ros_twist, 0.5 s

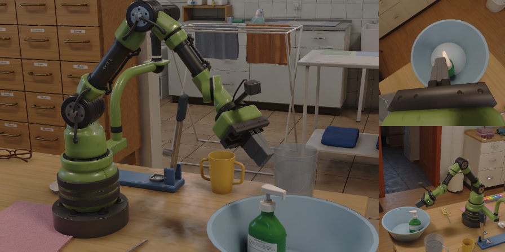R 421 -27 224, 71 -34 -62, -43 -90 0, 0. Camera 662 -961 564, -37 88 -28, 92 38 -2

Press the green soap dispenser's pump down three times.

twist: {linear: {x: 0.018, y: -0.017, z: -0.073}, angular: {x: 0.00, y: 0.00, z: 0.00}}
gripper: {position: 0.000}
